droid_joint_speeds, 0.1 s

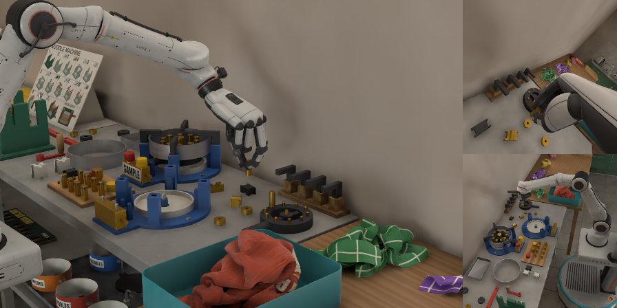R joints 7 29 85 -63 67 72, 717 -210 937, 4 -4 -100, 26 -97 5, 3, tips 21 54 176, 34 81 178, 9 76 178, -14 61 79, -31 59 72. Torso joints 437. Base. Camera -455 -1437 1513, 64 70 -31, 74 -68 -1

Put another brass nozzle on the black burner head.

[0.24, 0.57, -0.83, -0.03, 0.29, -0.21, 1.00, 0.000, 0.000, 0.000, 0.000, 0.000, 0.000, 0.000, 0.000, 0.000, 0.000, 0.000, 0.000, 0.000, 0.000, 0.000, 0.000, 0.000, 0.000, 0.00]
